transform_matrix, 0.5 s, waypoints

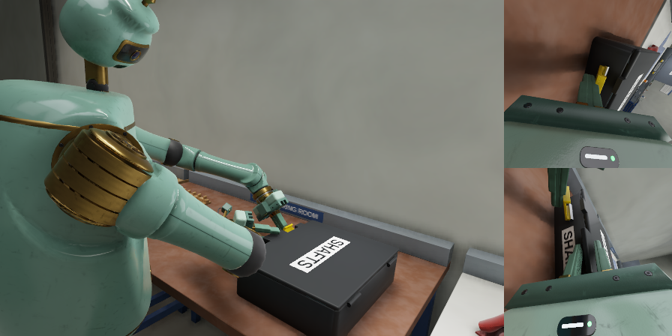R 502 76 96, 96 -23 -16, 11 -22 97, 23. L 587 150 61, 30 -63 -72, 31 -65 70, 0. Base. Camera 62 -705 509, 41 88 -24, 91 -41 4
right matrix: 0.260 0.107 0.960 0.502 0.947 -0.224 -0.232 0.076 0.190 0.969 -0.160 0.096; gripper: 0.023
left matrix: 0.905 0.305 0.298 0.587 0.426 -0.647 -0.632 0.150 0.000 0.699 -0.715 0.061; gripper: 0.000
base: 0.000 0.000 0.000

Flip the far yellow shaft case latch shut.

right matrix: 0.261 0.108 0.959 0.502 0.946 -0.226 -0.232 0.076 0.192 0.968 -0.161 0.096
left matrix: 0.904 0.305 0.299 0.589 0.427 -0.646 -0.633 0.147 0.000 0.700 -0.714 0.084
